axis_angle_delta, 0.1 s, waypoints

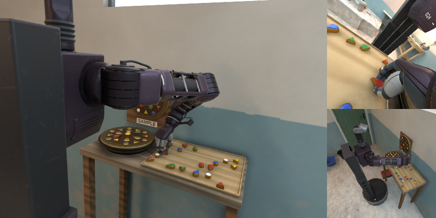R 431 -168 21, 0 0 -100, -92 38 0, 18, tips 13 23 104, 20 53 105, 5 54 105, -8 34 54, -18 33 49. Base. Camera -351 -411 422, 92 31 -25, 33 -94 7

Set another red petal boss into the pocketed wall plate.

position: 0.0 0.0 0.3; rotation: -0.06 0.69 0.72 0.2; gripper: 0.2; thumb: 0.1 1.1 -0.3; index: -0.1 -0.5 -0.2; middle: 0.0 -0.6 -0.2; ring: 0.0 0.0 0.0; little: 0.1 0.0 -0.1
base: 0.0 0.0 0.0
